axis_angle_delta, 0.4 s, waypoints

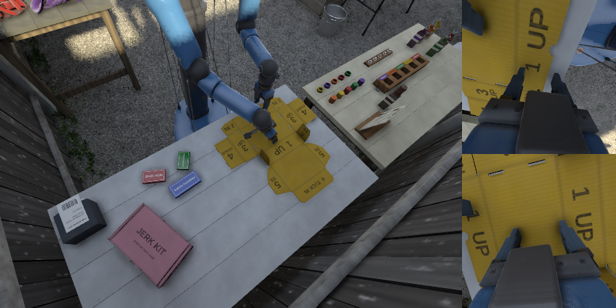R 531 50 20, 1 45 -89, 100 -1 0, 81. L 374 120 30, 8 0 -100, -100 0 -8, 56. Base. Camera 827 -465 893, -32 31 -90, 57 82 8

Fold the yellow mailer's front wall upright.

right position: -0.1 0.1 -1.8; rotation: -0.99 0.01 0.15 0.3; gripper: 8.0
left position: 0.4 -0.3 -2.1; rotation: -0.18 0.98 -0.06 0.2
base: 0.0 0.0 0.0
